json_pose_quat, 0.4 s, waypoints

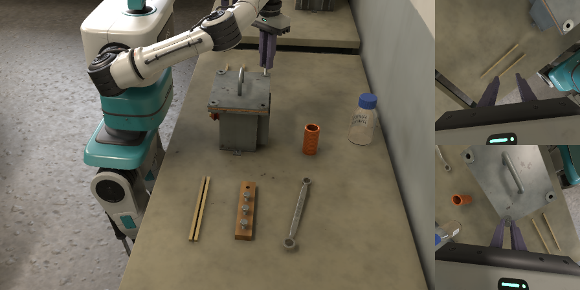R 444 95 1109, 0 0 -100, -79 61 0, 16. L 301 325 1134, 0 -1 -100, -52 -85 1, 47. Base. Camera 476 -1282 1784, -11 80 -59, 99 14 0
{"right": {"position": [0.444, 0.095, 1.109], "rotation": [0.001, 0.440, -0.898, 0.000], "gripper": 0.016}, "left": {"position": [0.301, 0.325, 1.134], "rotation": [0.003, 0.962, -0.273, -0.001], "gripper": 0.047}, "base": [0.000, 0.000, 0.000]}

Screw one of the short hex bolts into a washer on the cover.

{"right": {"position": [0.444, 0.095, 1.104], "gripper": 0.000}}
